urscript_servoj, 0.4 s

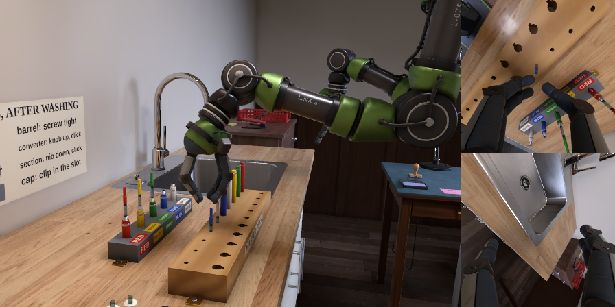R joints 20 -22 137 0 -109 2, 392 -338 202, 67 -27 -70, 64 -26 72, 126, tips 0 -75 146, 12 74 147, -12 74 147. L joints 5 2 104 -23 -73 -143, 522 299 121, 1 0 -100, 75 66 0, 12, tips 0 15 145, 12 -14 146, -12 -14 146. Torso joints 830. Base. Camera 260 1032 365, 27 -94 -20, -96 -28 2
servoj([0.3526, -0.3854, 2.3847, 0.0009, -1.8955, 0.0345]) # right
rq_move(0) # right
set_thumb([0.000, -0.075, 0.146]) # right
set_index([0.012, 0.074, 0.147]) # right
set_middle([-0.012, 0.074, 0.147]) # right
servoj([0.0827, 0.0277, 1.8174, -0.4069, -1.2706, -2.4988]) # left
rq_move(231) # left
set_thumb([0.000, 0.015, 0.145]) # left
set_index([0.012, -0.014, 0.146]) # left
set_middle([-0.012, -0.014, 0.146]) # left
set_torso([0.830])
set_base([0.000, 0.000, 0.0000])

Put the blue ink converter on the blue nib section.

servoj([0.3516, -0.3848, 2.3831, 0.0005, -1.8949, 0.0353]) # right
servoj([0.0988, -0.0040, 1.7716, -0.4064, -1.1950, -2.4976]) # left
rq_move(230) # left
set_index([0.012, -0.014, 0.147]) # left
